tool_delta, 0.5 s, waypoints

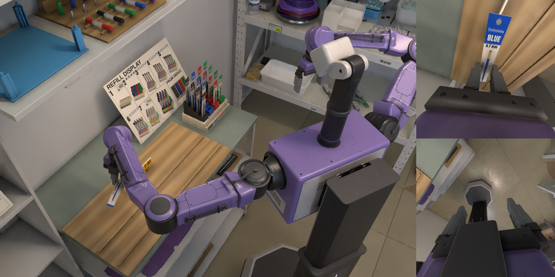R 373 968 1179, 0 100 0, 90 0 43, 94. L -340 1149 854, -13 98 -15, 94 7 -32, 25. Base. Camera 1265, -1 73 68, 100 1 0

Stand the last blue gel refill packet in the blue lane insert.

R500500500 L645572367498546454497 B500500500
